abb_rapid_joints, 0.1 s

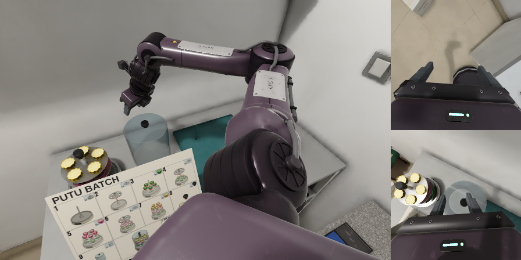R joints 124 88 -123 100 -61 -9 -72, 529 -503 301, 52 -8 -85, -16 -99 0, 50. L joints 22 1 15 77 -54 -93 39, 556 263 84, 10 0 -99, 0 -100 0, 110. Torso joints 854. Base. Head -66 45. Camera 88 -78 748, 28 -65 -70, -92 -40 0
T_ROB_R: MoveAbsJ [124.2,88.4,-122.8,99.6,-61.2,-9.4,-72.3], vmax, fine, tool0;
T_ROB_R: g_MoveTo 49.7;
T_ROB_L: MoveAbsJ [21.7,1.3,15.5,76.6,-54.3,-93.4,39.0], vmax, fine, tool0;
T_ROB_L: g_MoveTo 110.0;
Set_torso [853.9];
Set_base [0.0,0.0,0.0];
Set_head [-66.3,44.7];

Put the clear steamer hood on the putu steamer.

T_ROB_R: MoveAbsJ [120.2,92.8,-124.3,98.9,-54.6,-9.8,-78.2], vmax, fine, tool0;
T_ROB_L: MoveAbsJ [21.8,1.5,15.3,76.4,-54.2,-93.2,39.0], vmax, fine, tool0;
Set_base [0.0,0.1,0.0];
